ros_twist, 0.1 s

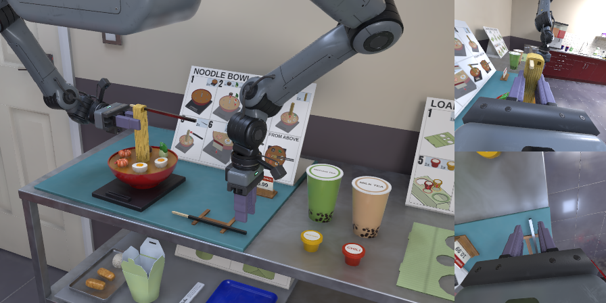R 269 -128 935, 0 0 -100, -100 -6 0, 32. L 341 241 1063, 3 -100 1, -100 -3 0, 24. Base. Camera -658 -633 1556, 78 47 -40, 52 -86 1

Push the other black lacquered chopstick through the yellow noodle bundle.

right_twist: {linear: {x: 0.000, y: 0.000, z: 0.000}, angular: {x: 0.00, y: 0.00, z: 0.00}}
right_gripper: {position: 0.032}
left_twist: {linear: {x: 0.000, y: 0.000, z: 0.000}, angular: {x: 0.00, y: 0.00, z: 0.00}}
left_gripper: {position: 0.000}
cmd_vel: {linear: {x: 0.000, y: 0.000}, angular: {z: 0.00}}
